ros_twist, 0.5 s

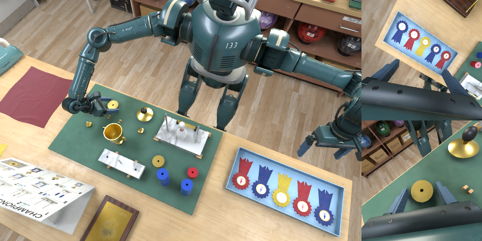R 394 -400 30, -62 35 -70, 49 87 -1, 70. L 382 462 295, 20 7 -98, 34 -94 1, 110. Base. Camera 771 136 984, -41 -18 -90, -41 91 1

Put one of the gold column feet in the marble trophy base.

right_twist: {linear: {x: 0.000, y: -0.001, z: 0.000}, angular: {x: 0.00, y: 0.00, z: 0.00}}
right_gripper: {position: 0.024}
left_twist: {linear: {x: 0.000, y: 0.000, z: 0.000}, angular: {x: 0.00, y: 0.00, z: 0.00}}
left_gripper: {position: 0.110}
cmd_vel: {linear: {x: 0.000, y: 0.000}, angular: {z: 0.000}}
